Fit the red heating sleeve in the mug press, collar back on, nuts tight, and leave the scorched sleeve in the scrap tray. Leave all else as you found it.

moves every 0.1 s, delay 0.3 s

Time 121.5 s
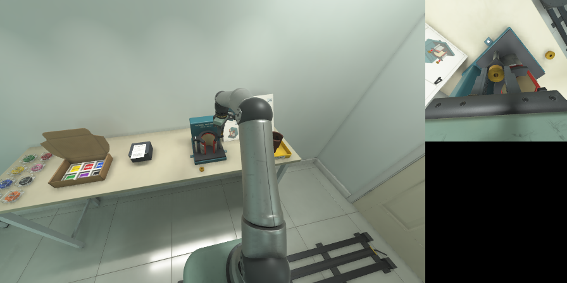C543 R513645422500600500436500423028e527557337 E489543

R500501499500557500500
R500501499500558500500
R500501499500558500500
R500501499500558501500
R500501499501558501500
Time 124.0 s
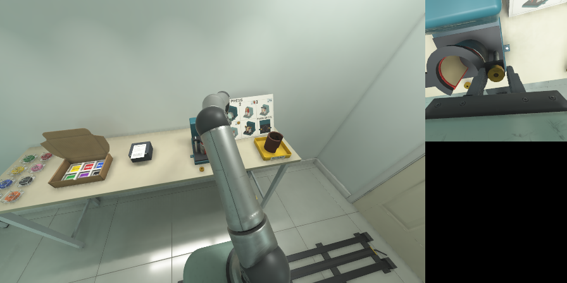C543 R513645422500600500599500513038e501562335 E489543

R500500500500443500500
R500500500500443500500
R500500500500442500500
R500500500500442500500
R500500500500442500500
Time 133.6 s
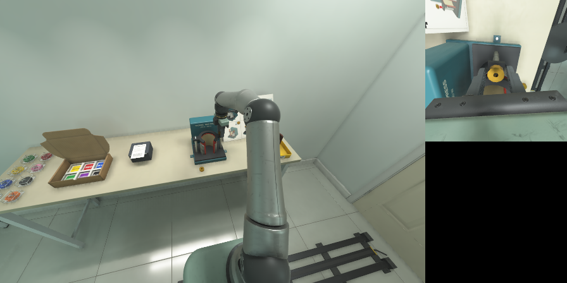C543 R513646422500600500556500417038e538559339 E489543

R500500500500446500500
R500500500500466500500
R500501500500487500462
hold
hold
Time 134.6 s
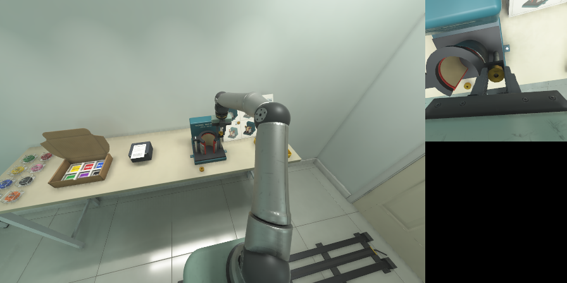C543 R513646422500600500599500511028e545562341 E489543

R500500499500556501500
R500500499500556500500
R500500500500556500500
R500500500500556500500
R500500500500556501500
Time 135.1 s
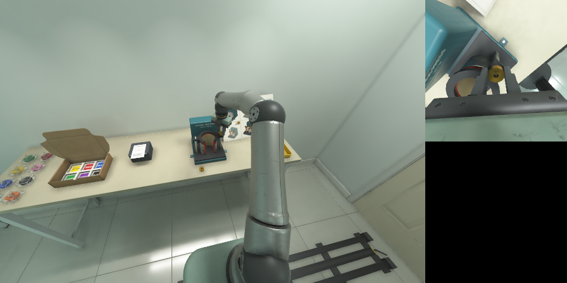C543 R513646422500600500572500430028e538559339 E489543

R500500499500556501500
R500500499500555500500
R500500499500555500500
R500500499500556500500
R500500499500556500500
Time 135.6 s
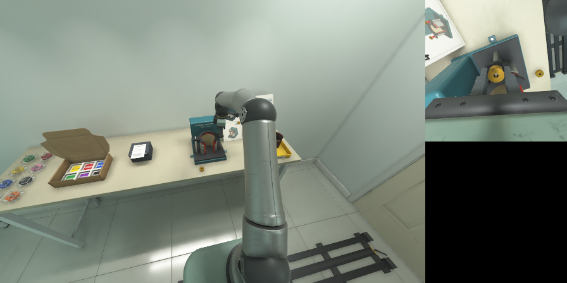C543 R513646422500600500472500404028e530557338 E489543

R500500499500555500500
R500500499500555500500
R500500499500555500500
R500500499500556501500
R500500499500556501500
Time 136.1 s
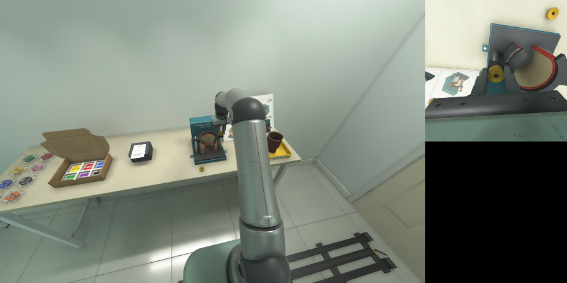C543 R513646422500600500402500478028e523557337 E489543

R500500499500556501500
R500500499500556501500
R500500499500555501500
R500500499500555500500
R500500499500555500500
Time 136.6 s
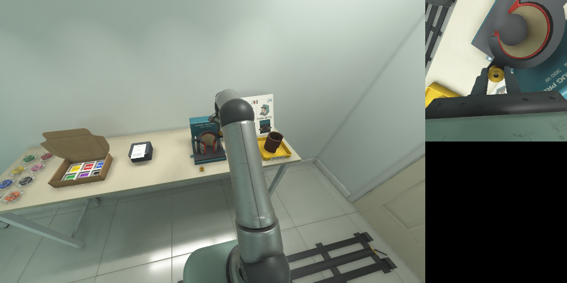C543 R513646422500600500435500576028e515558336 E489543

R500500499500555500500
R500500499500556500500
R500500499500556500500
R500500499500555500500
R500500499500555500500
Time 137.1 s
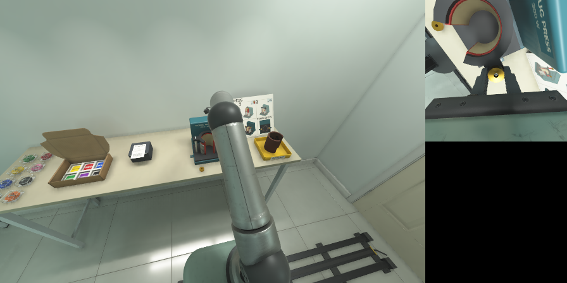C543 R513646422500600500535500594028e507560336 E489543

R500500499500555500500
R500500499500552500500
R500500499500533500500
R500500499500513500500
hold
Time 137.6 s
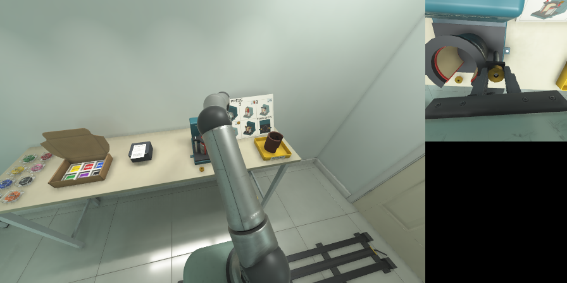C543 R513646422500600500599500514028e500563335 E489543

hold
R500500499500500500518
hold
hold
hold
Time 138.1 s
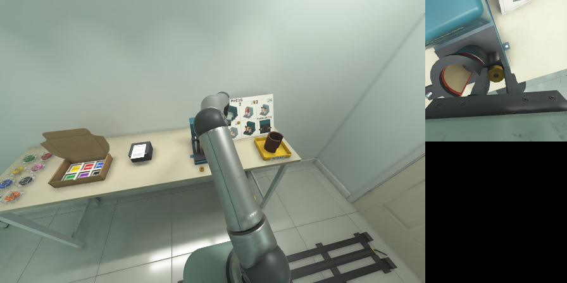C543 R513646422500600500600500493028e499564335 E489543

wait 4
R501501500
hold
hold
hold
R500488500
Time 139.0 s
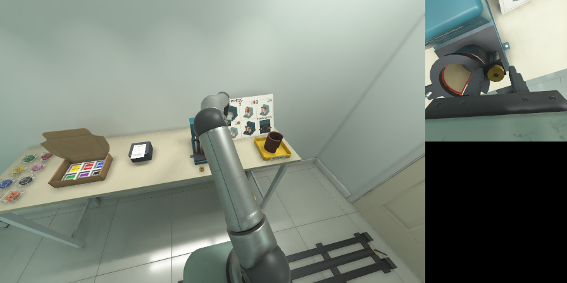C543 R513646422500600500600500493046e500564335 E489543

R499477499500498500500
R498475495501491500500
R495480490500482500500
R492490480500468500500
R489498473500455500500
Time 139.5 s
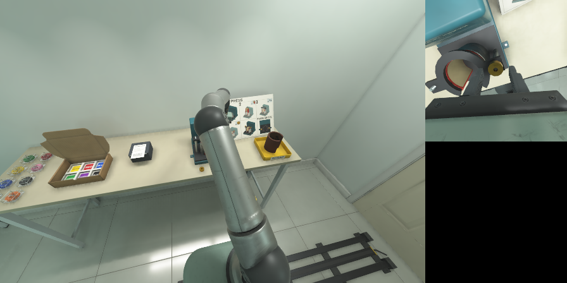C543 R513639421500600500600500499046e500560333 E489543

R488501469500448500500
R487502468500445500500
R487501468500445499500
R487501468500446499500
R487502468499445500500
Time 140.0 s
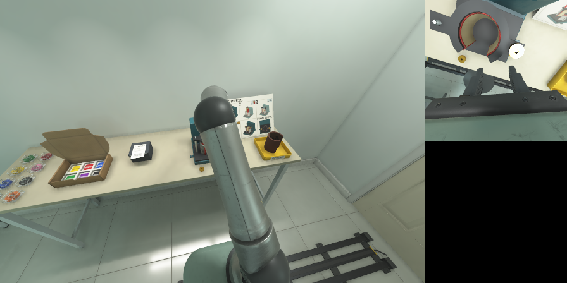C543 R507637406500600501566500575046e503547321 E489543

R488502468499445500500
R487504470500445499500
R485510473500445499500
R484523481499446500500
R483537490499447500500
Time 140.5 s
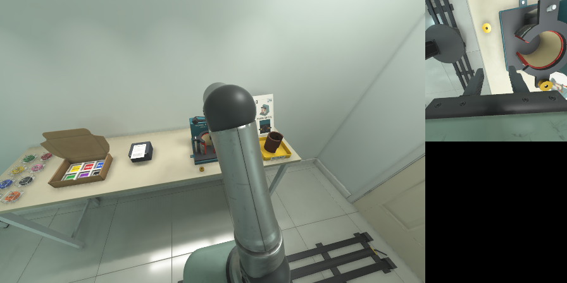C543 R500638388500600501467499594046e510536309 E489543

R482549497500446500500
R481555501500446500500
R482555502500449499500
R483550502500454500500
R487535501500467500500
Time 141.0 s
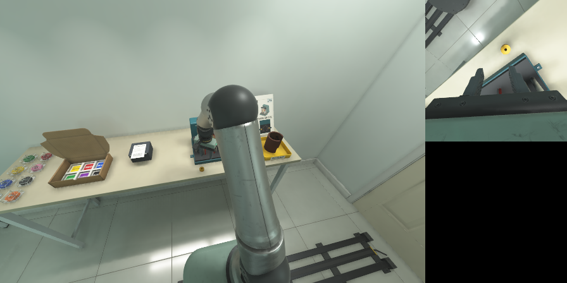C543 R490660383500600500402500518046e510542318 E489543

R493521501501480500500
R496509500501491501500
hold
R500500500500500500500
hold
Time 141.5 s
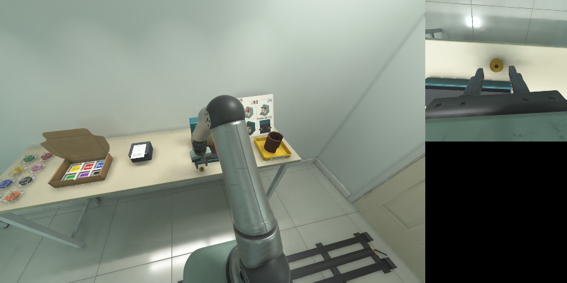C543 R484677384500600500407500464046e509551328 E489543

R500502500
R501511500
R500520500
R500520500
R500515500
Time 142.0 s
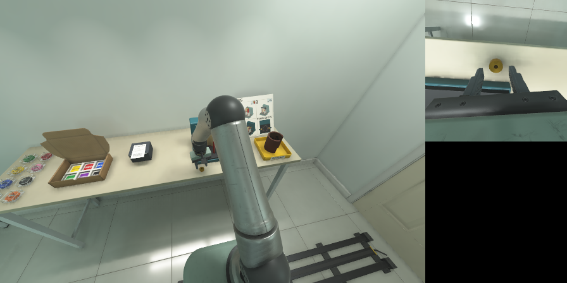C543 R484679384500600500407500464046e508552329 E489543

R500508500
hold
R500500500
R500500500500500500460
R500500500500500500460
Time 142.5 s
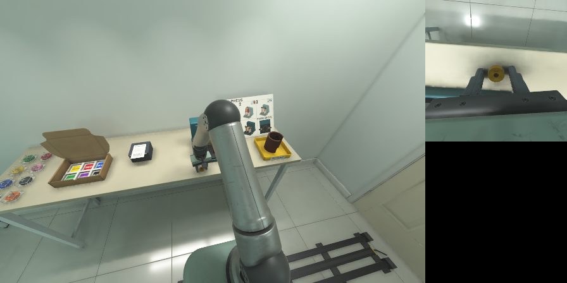C543 R484686384500600500407500464046e507556332 E489543

R500500500500500500460
hold
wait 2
R500490499500498500500
R500479497500494500500
R502476490500483500500
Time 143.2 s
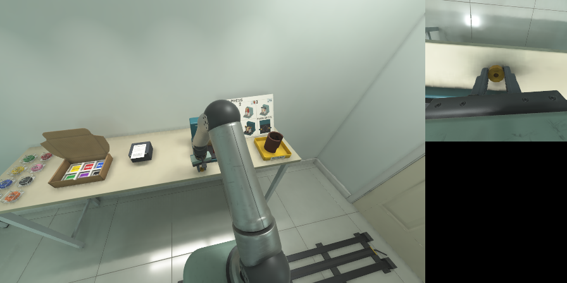C543 R484686384500600500407500464028e507556332 E489543

R503477482500471499500
R504475476500459499500
R504473472499451500500
R504473476499448500500
R502473484500447499500
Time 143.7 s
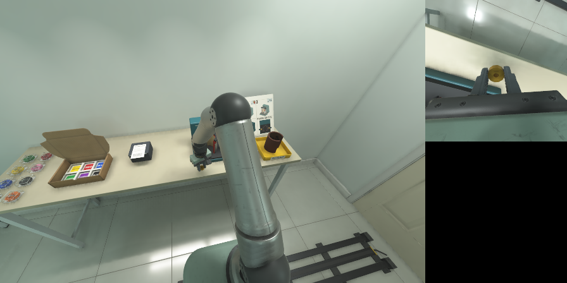C543 R485674376500600501431501427028e514546324 E489543

R497474501500447499500
R494474520500448500500
R492474534499448500500
R490473540500448500500
R489473543500447500500
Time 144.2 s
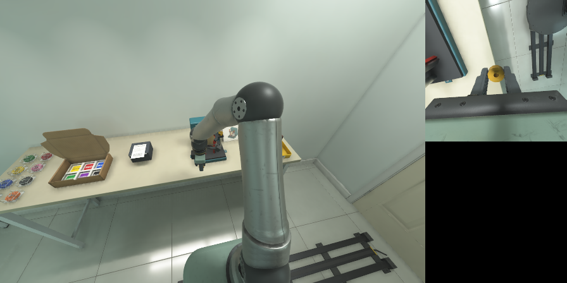C543 R485658373500600500526500403028e526540319 E489543

R489473544500447500500
R489473543501447500500
R490474542501448500500
R490475540501451500500
R491479535500456500500
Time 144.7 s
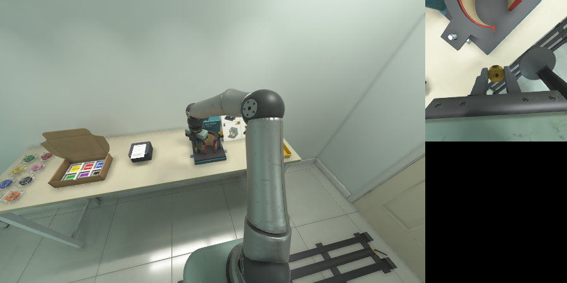C543 R479643397500600500596500472028e532550332 E489543

R494485524500468500500
R496491515501481500500
R498495507501491500500
hold
hold
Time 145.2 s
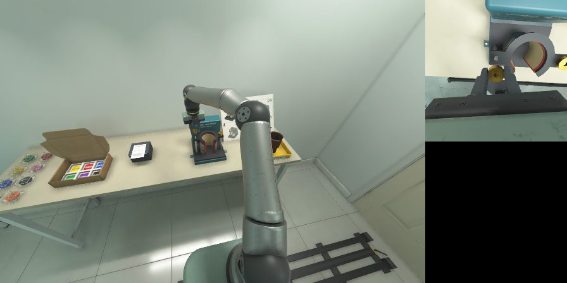C543 R475633413500600500591500540028e530562342 E489543

R499509500
R499518501
R500521501
R500518501
R500513500
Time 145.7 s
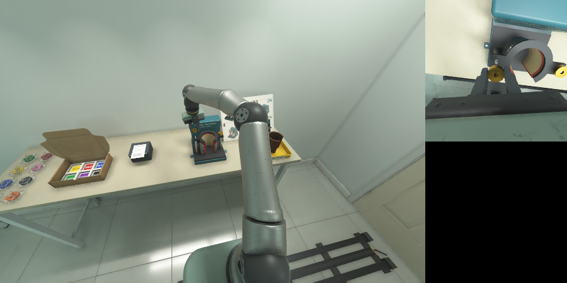C543 R475637414500600500591500542028e529564343 E489543

R500508500
R501506500
R500506500
R500505500
R500504500
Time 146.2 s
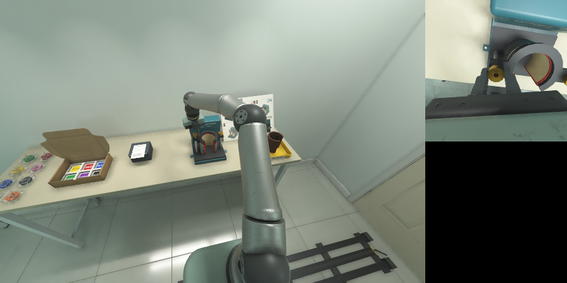C543 R475643414500600500591500542028e530566344 E489543

hold
hold
R499502500500525500500
R499502500500550500500
R500502500500558500500
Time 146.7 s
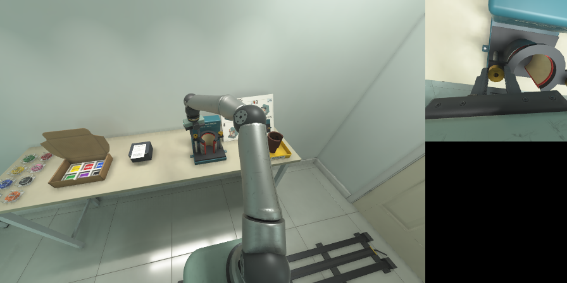C543 R475645414500600500591500542028e530566344 E489543

R500502500500558501500
R500502500500558501500e492495496
R500502500500559500500
R500502500500559500500
R500502500500559501500
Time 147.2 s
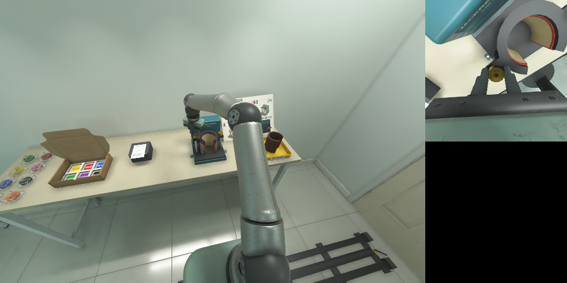C543 R475645414500600500582500443028e524563342 E489543

R500502500500559501500
R500502499500559500500
R500502499500558500500
R500502499500558500500
R500502499500559500500
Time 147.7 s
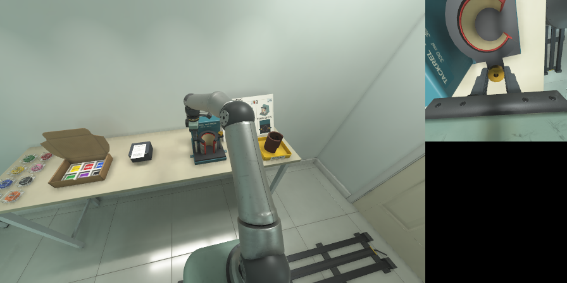C543 R475645414500600500484500401028e517560338 E489543

R500502499500559501500
R500502499500558501500
R500502499500558500500
R500502499500559500500
R500502499500559501500
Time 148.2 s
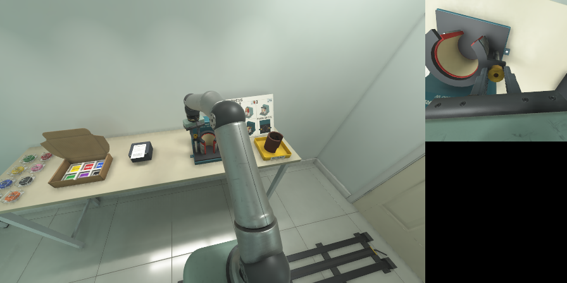C543 R475645414500600500404500471028e510558335 E489543

R500502499500558501500
R500502499500558501500
R500502499500559501500
R500502499500559501500
R500502499500558501500
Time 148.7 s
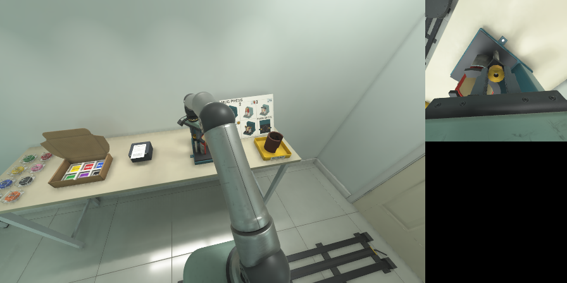C543 R475645414501600500432500573028e502558332 E489543

R500502499500558501500
R500502499500559500500
R500502499500559500500
R500502500500559500500
R500502500500555500500e491503497
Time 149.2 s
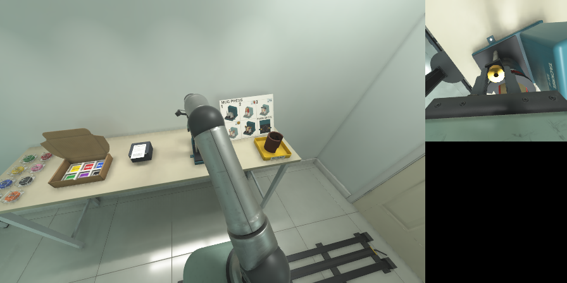C543 R475645414500600500537500593028e495560330 E489543

R500502500500538500500
R500502500500520500500
R500502500500508500500
hold
hold
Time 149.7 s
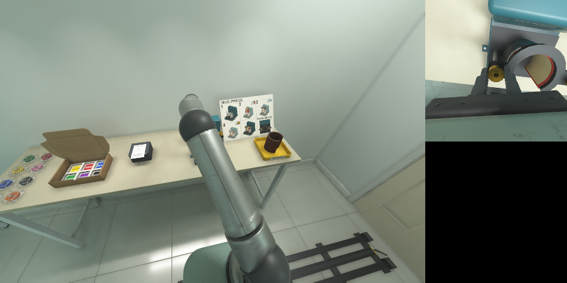C543 R475645414500600500593500537028e491561329 E489543

R500502500500500500510
hold
hold
hold
R500499500500487500500
R500500500500463500500
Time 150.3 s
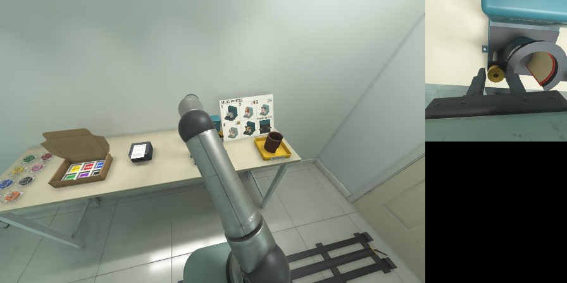C543 R475646414500600500593500536038e490561328 E489543

R500500500500448500500
R500499500500443500500
R500500500500442500500
R500500500500443500500
R500500500500443500500
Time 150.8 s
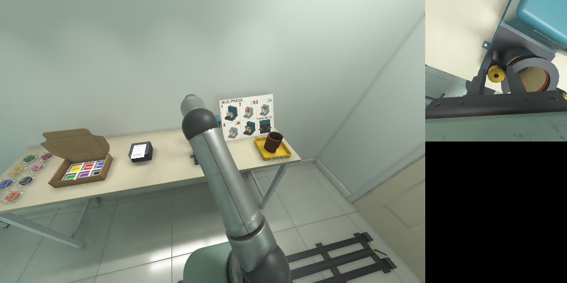C543 R475646414500600500557500582038e495560330 E489543

R500500500500442500500
R500500500500442500500
R500500500500442500500
R500500500500442500500
R500500500500443499500
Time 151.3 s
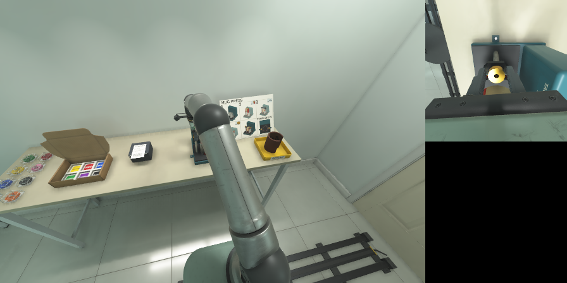C543 R475646414500600500451500587038e502558332 E489543

R500500500500443499500
R500500500500442500500
R501500500500442500500
R500500500500442500500
R499500500500443499500
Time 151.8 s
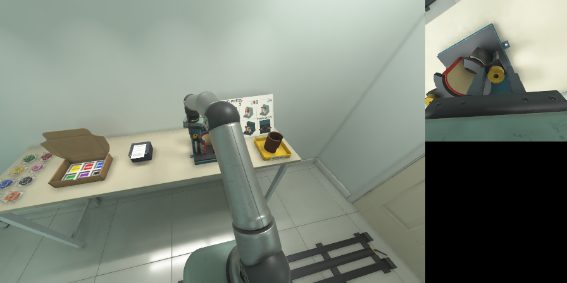C543 R475646414500600500400500494038e509558335 E489543

R500500500500443499500
R500500500500442500500
R500500500500442500500
R500500500500443499500
R500500500500443500500
